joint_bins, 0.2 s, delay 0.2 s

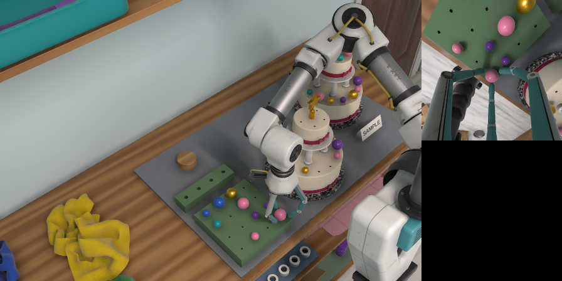R joints 119 15 -114 121 -76 68 -4, 319 23 72, 1 -7 -100, 19 -98 7, 40, tips 0 -27 200, 23 13 200, -23 13 200. Torso joints 313. Camera -177 645 1158, 56 -44 -71, -65 -76 -4

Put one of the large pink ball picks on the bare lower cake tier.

128 128 128 128 128 128 128 21 128 131 128 125 126 128 131 126 128 128
